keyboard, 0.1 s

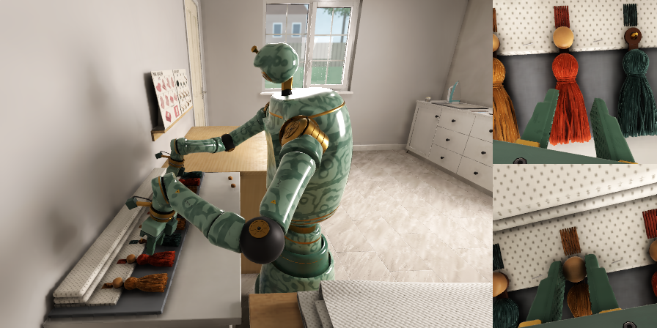R -363 526 1023, -34 94 -1, -4 0 100, 23. L -277 496 590, -33 94 8, 25 0 97, 34. Base. Camera 1350, 0 37 93, 100 1 0

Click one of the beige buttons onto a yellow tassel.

R> z15 L> d7 f1 w21 e2
